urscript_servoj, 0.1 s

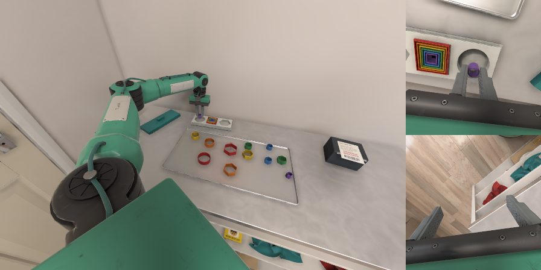R joints 146 80 -125 117 -73 104 -144, 430 -444 266, 0 0 -100, 0 100 0, 110. L joints 88 68 -94 66 92 -84 32, 609 642 57, -1 0 -100, -55 84 0, 19. Torso joints 553. Base. Head 48 41. Camera 111 63 552, 51 56 -65, 74 -67 0
servoj([2.5493, 1.3935, -2.1801, 2.0409, -1.2678, 1.8183, -2.5067]) # right
rq_move(0) # right
servoj([1.5285, 1.1832, -1.6364, 1.1574, 1.6001, -1.4715, 0.5521]) # left
rq_move(210) # left
set_torso([0.553])
set_base([0.000, 0.000, 0.0000])
set_head([0.8361, 0.7120])

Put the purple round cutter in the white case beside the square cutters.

servoj([1.5193, 1.1819, -1.6365, 1.1558, 1.6006, -1.4622, 0.5519]) # left
rq_move(220) # left
set_base([0.000, 0.000, -0.0003])
set_head([0.8348, 0.7119])
